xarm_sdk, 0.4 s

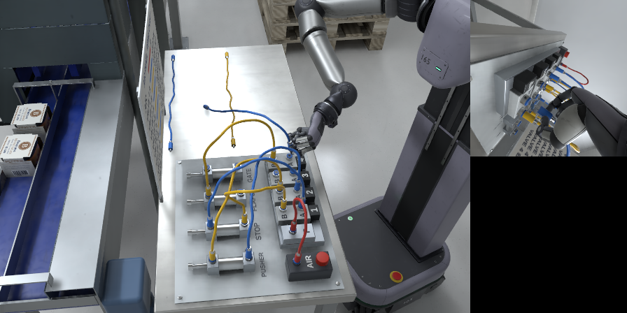R 493 -49 92, 84 -34 -42, 38 93 0, 2, tips 14 28 90, 15 48 92, 5 37 53, -8 37 47. Base. Camera 944 613 893, -29 -62 -73, -91 42 -1
arm.set_servo_cartesian([493.3, -48.9, 92.0, -179.5, 65.2, 158.4])
arm.set_gripper_position(25)
arm.move_thumb(14.1, 27.6, 89.8)
arm.move_index(15.3, 47.7, 91.9)
arm.move_middle(5.4, 37.5, 52.8)
arm.move_ring(-8.5, 36.7, 46.6)
base.move(0.0, 0.0, 0.0)

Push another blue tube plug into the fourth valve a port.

arm.set_servo_cartesian([493.6, -48.5, 90.5, -179.5, 66.9, 158.4])
arm.set_gripper_position(0)
arm.move_thumb(15.0, 34.2, 87.0)
arm.move_index(16.7, 40.7, 88.4)
arm.move_middle(5.5, 37.5, 52.7)
arm.move_ring(-8.4, 36.7, 46.5)
